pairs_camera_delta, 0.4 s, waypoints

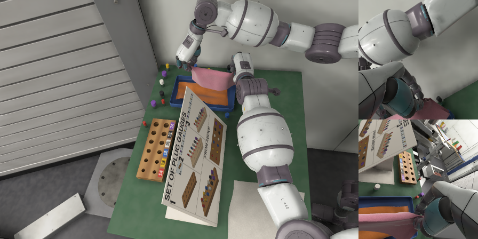R 49 -236 1045, 12 29 95, -76 65 -10, 0, tips 22 51 151, 30 69 154, 6 65 153. L 237 -200 993, -5 3 100, 3 100 -3, 0, tips 22 -50 152, 30 -68 154, 6 -65 153. Base. Camera 945, -14 -52 -84

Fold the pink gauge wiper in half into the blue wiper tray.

R: position x=-32 y=-30 z=+37 rotation rx=+4.3 ry=-0.5 rz=-1.6 thumb thumb_x=+1 thumb_y=+13 thumb_z=-5 index index_x=+0 index_y=-11 index_z=-4 middle middle_x=+0 middle_y=-1 middle_z=+0 | L: position x=-30 y=-40 z=+43 rotation rx=+1.8 ry=+0.1 rz=-0.2 thumb thumb_x=+1 thumb_y=-13 thumb_z=-5 index index_x=-1 index_y=+10 index_z=-4 middle middle_x=+0 middle_y=+2 middle_z=-1 | base forward=+0 left=+0 turn_left=+0.0
